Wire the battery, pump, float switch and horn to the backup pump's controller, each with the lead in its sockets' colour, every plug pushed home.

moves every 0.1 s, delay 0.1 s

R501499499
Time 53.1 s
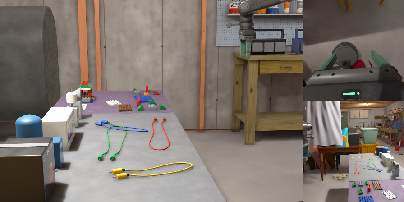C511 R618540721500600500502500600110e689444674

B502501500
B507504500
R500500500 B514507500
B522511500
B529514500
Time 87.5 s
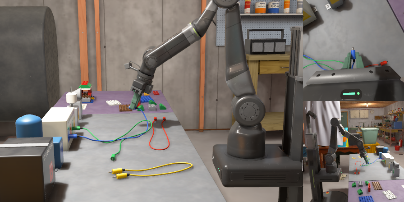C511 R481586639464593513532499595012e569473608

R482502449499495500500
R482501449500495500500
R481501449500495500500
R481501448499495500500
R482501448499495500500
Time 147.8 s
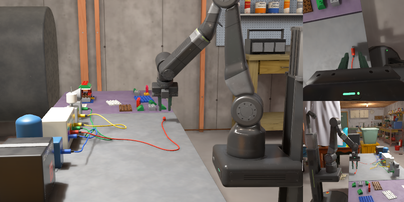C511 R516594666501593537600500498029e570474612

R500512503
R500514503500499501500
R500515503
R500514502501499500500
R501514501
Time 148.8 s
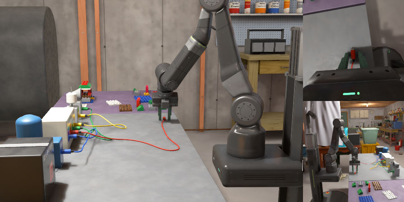C511 R516605667500593538600500500029e560477616

R500500499500500500470
hold
hold
hold
hold
hold
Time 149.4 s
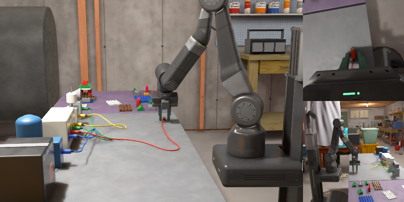C511 R516605667500593538600500500014e560477616

hold
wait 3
R500493498
R499485495500499500500
R497477490500495500500
R495472484500491500500
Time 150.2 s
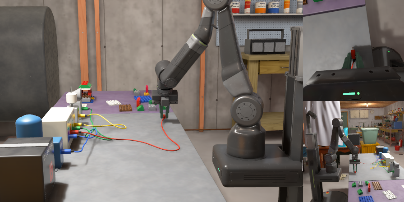C511 R515601666500593538600500501012e562476615

R491469472500488500500
R487471461500488500500
R484481452500488500500
R482490448499488500500
R481497447499488500500
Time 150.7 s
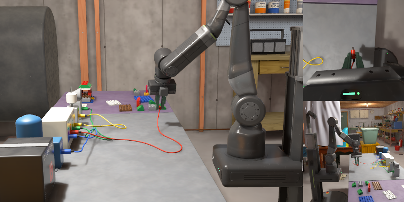C511 R508588647492592537597500523012e577472607

R482500447499488500500
R482502446499487500500
R482502446499487500500
R481502446500488500500
R481502446500488500500
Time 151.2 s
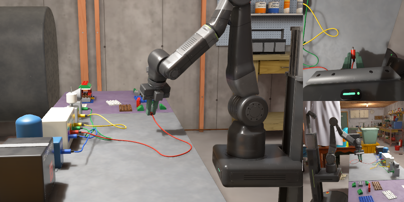C511 R498588619484593534590500544012e577472602

R481502446499487500500
R482501446499488500500
R482502446499488500500
R482502445499488500500
R482501446499488500500
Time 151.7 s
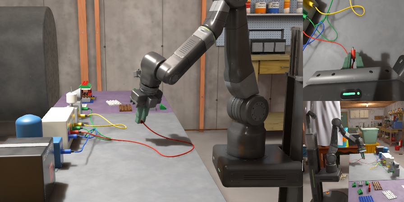C511 R488589590476593530578500563012e569474593

R482501446499487500500
R482502446500487500500
R482501446500488500500
R482501447499488500500
R482501447499487501500
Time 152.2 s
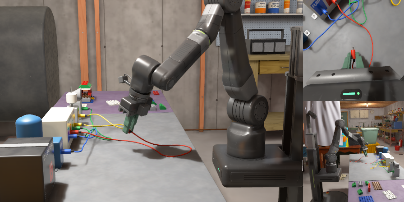C511 R478589561471593524561499579012e561478581

R483501447499487501500
R483500447499488500500
R483500447500488500500
R483500447500488500500
R483500447499488500500
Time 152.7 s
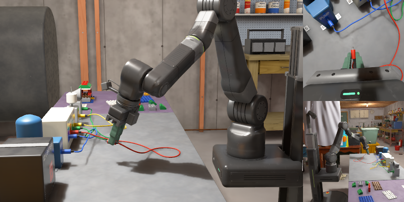C511 R468590532466593516542499591012e553485567

R483500447499488500500
R483501447499487501500
R482501447500487501500
R479502449500488500500
R476504454499488500500
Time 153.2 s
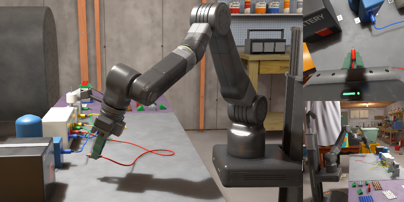C511 R458591503463593508520499598012e546497553

R474507464499488500500
R474508475499488501500
R478507487499488501500
R484505495499489501500
R491503499500493500500
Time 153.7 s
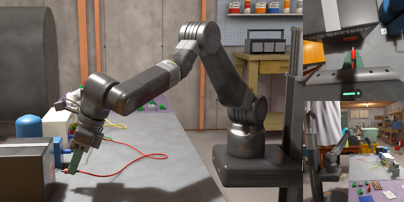C511 R445595488462593499498500600012e536510543

R496501500500497500500
hold
R500499501
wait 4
R501499502
R502498502
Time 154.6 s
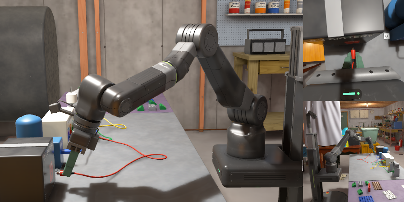C511 R443596488462593498494500600013e535512543

R501498502
hold
R501499501
hold
R499498500
R496498499
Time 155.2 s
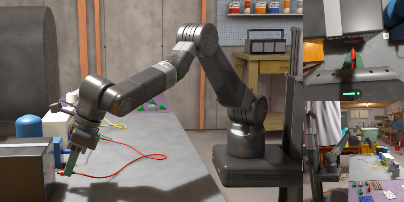C511 R443596489462593498494500600012e535511543

R494499499
R493500500
R492499500
R493498500
R493498500
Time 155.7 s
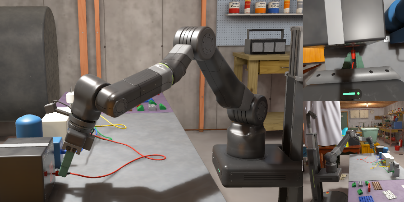C511 R440596488463593498494500600012e532514542

R492499500500500502500
R491498500
R491498500499500503500
R492498500
hold
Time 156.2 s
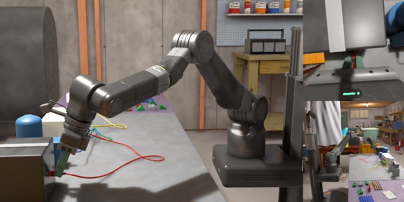C511 R437596488462593498494499600013e531517541

hold
hold
R498498500499500501500
R502498501499500500500
R503498501
hold
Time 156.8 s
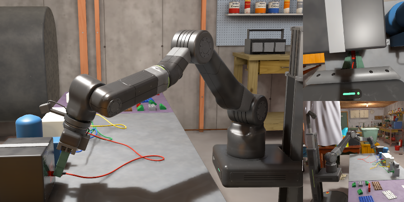C511 R437596488463593498494500600012e531516542

hold
R502498501500500500517
hold
hold
hold
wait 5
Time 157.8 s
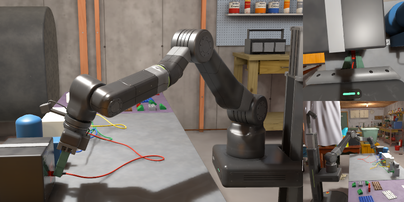C511 R437596488462593497493500600017e531516542

hold
R503496501
R508489502
R515480502
R521473502
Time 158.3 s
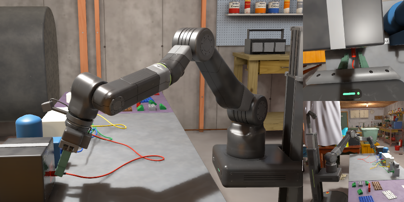C511 R439594488462593497493500600029e532514542

R525470503
R528469503
R528471503
R526474503
R521480502
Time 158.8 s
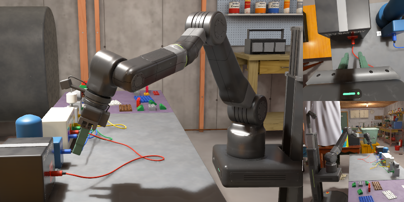C511 R452579489462593497494500600029e543502547

R515486502
R509492501
hold
R501499501
hold
